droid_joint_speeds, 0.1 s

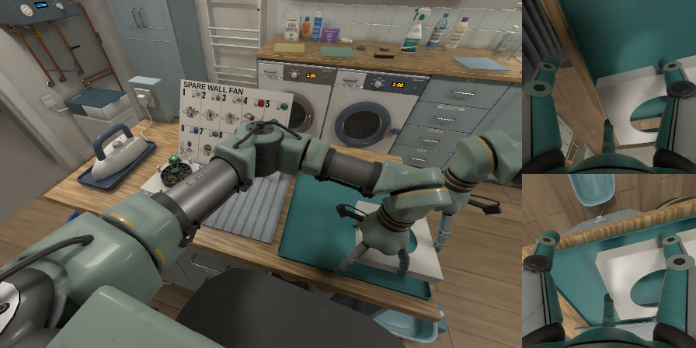R joints 89 40 -99 85 -120 96 56, 563 -257 65, 1 0 -100, -77 64 -1, 142, tips 0 -82 147, 72 40 147, -71 41 146. L joints 83 -4 -91 91 -132 108 82, 404 -123 65, -1 0 -100, 94 35 -1, 142, tips 0 82 146, 71 -41 147, -71 -42 147. Torso joints 359. Base. Head 22 45. Camera 103 28 568, 65 27 -71, 38 -93 0

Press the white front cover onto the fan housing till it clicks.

[0.21, -0.09, 0.03, 0.01, 0.04, 0.23, 0.08, 0.00, 0.000, 0.000, 0.000, 0.000, 0.000, 0.000, 0.000, 0.000, 0.000, 0.22, 0.14, 0.12, 0.15, 0.16, 0.14, -0.06, 0.00, 0.000, 0.000, 0.000, 0.000, 0.000, 0.000, 0.000, 0.000, 0.000, 0.000, 0.000, 0.000, 0.00, 0.00, 0.00]
